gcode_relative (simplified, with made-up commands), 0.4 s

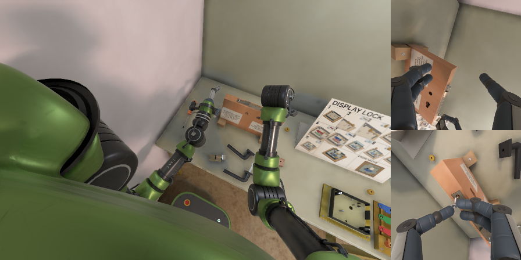R 640 -81 229, 30 -1 -95, -83 50 -27, 6, tips 0 -11 129, 12 9 131, -12 13 131. L 569 162 230, 91 -4 -42, 42 25 87, 90, tips 0 54 146, 12 -53 147, -12 -52 147. Base. Camera 91 30 825, 43 22 -88, 46 -89 0

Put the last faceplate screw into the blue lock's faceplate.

T1 G91 G1 X0.0 Y-0.2 Z-0.6 A-0.1 B0.2 C0.0 S4.7
T2 G91 G1 X-0.3 Y-0.2 Z0.2 A0.0 B0.0 C0.0 S90.1
